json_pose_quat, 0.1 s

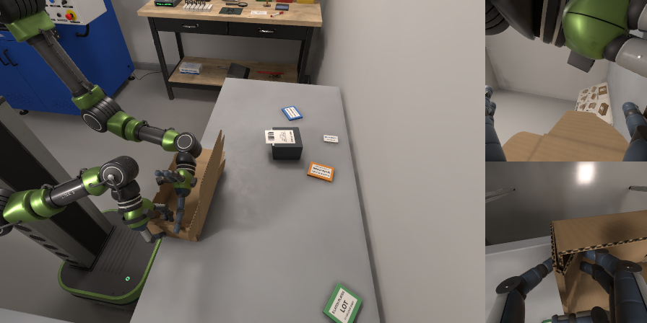R 503 -106 39, 35 16 -92, -2 99 16, 32, tips 0 -21 143, 12 31 146, -12 26 146. L 551 -106 175, 6 -95 32, 12 -31 -94, 126, tips 0 90 136, 12 -101 129, -12 -101 129. Base. Camera 803 -413 753, -11 65 -75, 99 17 0
{"right": {"position": [0.503, -0.106, 0.039], "rotation": [0.179, 0.003, 0.981, 0.081], "gripper": 0.032, "thumb": [0.000, -0.021, 0.143], "index": [0.012, 0.031, 0.146], "middle": [-0.012, 0.026, 0.146]}, "left": {"position": [0.551, -0.106, 0.175], "rotation": [0.066, 0.008, 0.585, -0.809], "gripper": 0.126, "thumb": [0.000, 0.090, 0.136], "index": [0.012, -0.101, 0.129], "middle": [-0.012, -0.101, 0.129]}, "base": [0.000, 0.000, 0.000]}

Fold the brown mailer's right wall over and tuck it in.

{"right": {"position": [0.503, -0.112, 0.033], "rotation": [0.175, 0.006, 0.982, 0.075], "gripper": 0.017, "thumb": [0.000, -0.001, 0.136], "index": [0.012, 0.009, 0.140], "middle": [-0.012, 0.000, 0.137]}, "left": {"position": [0.551, -0.106, 0.166], "rotation": [0.062, 0.005, 0.590, -0.805], "thumb": [0.000, 0.109, 0.119], "index": [0.012, -0.103, 0.128], "middle": [-0.012, -0.103, 0.128]}}
